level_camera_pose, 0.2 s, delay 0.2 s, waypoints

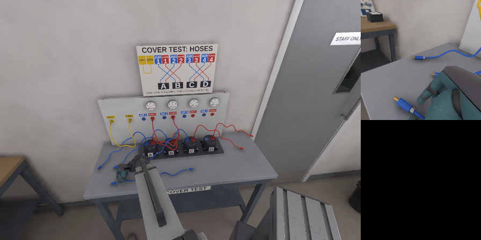R -360 821 563, -40 84 -36, -63 4 78, 8, tips 15 28 122, 15 67 123, 6 36 87, -8 32 78, -19 32 72. Base. Head -64 35. Camera 1696, 0 58 82, 100 0 0
R410705391460584464437504578008t500500500i500500500m500500500r500500500l500500500 B500500500 E500500

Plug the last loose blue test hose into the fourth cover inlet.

R411698392471592472426498567009t500499500r499499499l501500499 E501500
